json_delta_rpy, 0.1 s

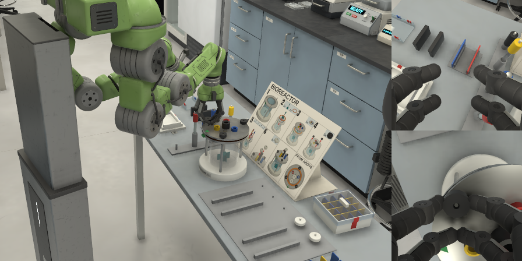R 493 33 189, 0 0 -100, 93 -37 0, 21, tips 18 -18 147, 18 18 146, -18 6 142, -18 -6 142. L 535 225 247, 64 17 -75, 25 -97 0, 32, tips 18 24 147, 18 -24 147, -18 -25 147, -18 24 147. Base. Camera -481 -1223 1033, 51 71 -49, 82 -57 3

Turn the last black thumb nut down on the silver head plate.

{"right": {"position": {"x": -2.6, "y": 2.1, "z": 0.0}, "rotation": {"roll": 0.0, "pitch": 0.0, "yaw": -12.2}, "grip": 0.05, "thumb": {"thumb_x": -0.1, "thumb_y": -1.4, "thumb_z": 0.9}, "index": {"index_x": 0.0, "index_y": 1.1, "index_z": 0.1}, "middle": {"middle_x": 0.0, "middle_y": 1.8, "middle_z": 0.7}, "ring": {"ring_x": 0.0, "ring_y": -1.8, "ring_z": 0.7}}}
